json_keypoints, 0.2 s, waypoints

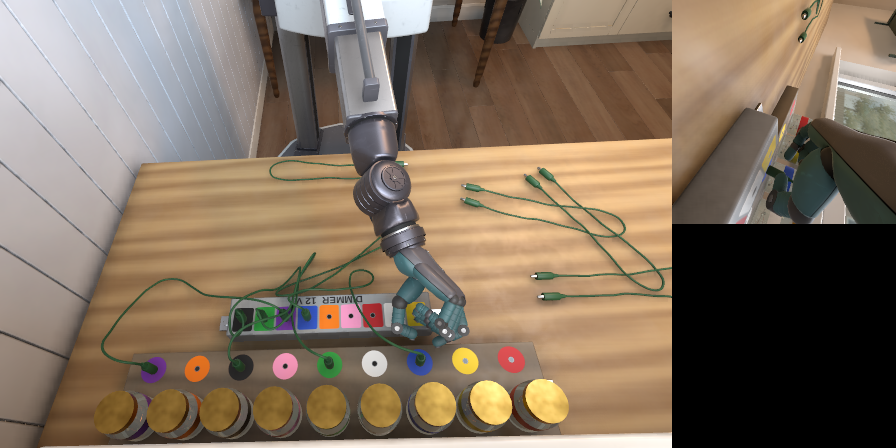R 805 220 49, 87 -18 -46, 20 98 0, 6, tips 17 29 104, 18 66 105, 7 34 79, -9 29 71, -18 31 63. Base. Camera 964 145 582, -55 -11 -83, -13 99 -5
{"arm": {"points": [700.5, 240.9, 104.5, 802.4, 207.1, 49.4, 807.6, 232.2, 49.6], "thumb": [17.2, 29.3, 104.0], "index": [18.2, 65.8, 105.1], "middle": [6.8, 34.2, 78.7], "ring": [-8.5, 29.4, 70.9], "little": [-17.7, 30.6, 63.0]}, "base": [0.0, 0.0, 0.000]}

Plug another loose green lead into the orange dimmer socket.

{"arm": {"points": [700.2, 240.7, 104.0, 802.0, 206.4, 48.8, 807.4, 232.6, 48.9], "thumb": [17.2, 29.0, 104.0], "index": [18.1, 66.0, 105.0], "middle": [6.8, 35.2, 81.7], "ring": [-8.5, 31.4, 75.9], "little": [-17.5, 31.7, 68.3]}, "base": [0.1, 0.0, 0.000]}
